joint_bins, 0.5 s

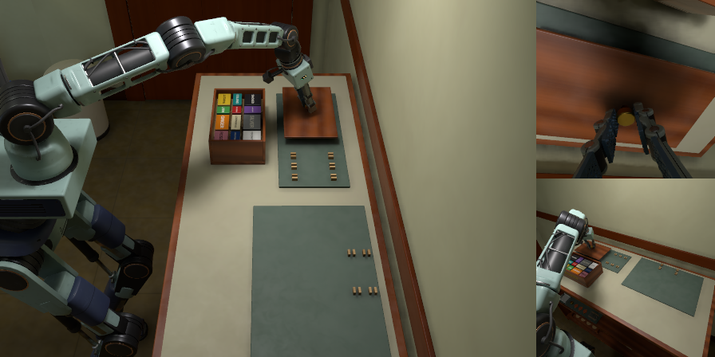R joints -22 73 33 48 -44 47 23, 676 430 73, 31 17 -93, -49 87 0, 25. Torso joints 370. Base. Camera 528 -906 1077, 1 71 -71, 100 -1 1

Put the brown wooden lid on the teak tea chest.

141 64 124 216 132 110 159 23 128 128 128 128
